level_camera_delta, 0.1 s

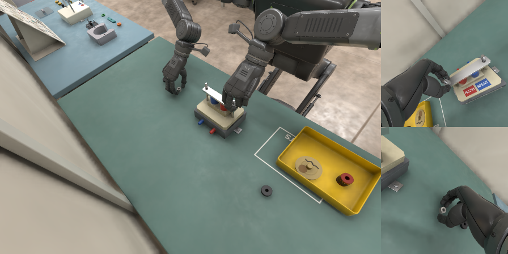R -124 590 589, 0 100 0, -73 0 -69, 27, tips 15 26 124, 23 68 125, 6 67 125, -10 40 66, -21 39 60. L 74 477 391, -1 100 0, 73 1 69, 9, tips 15 -34 124, 23 -58 125, 6 -57 125, -10 -43 56, -22 -42 51. Base. Camera 606, -11 83 55, 99 13 0

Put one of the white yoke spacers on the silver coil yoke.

R500500500500500500490t500505500i500495500m500494500r500501500l500501499 L500501500500500500499t499501500r500501500l501501500 B500500500
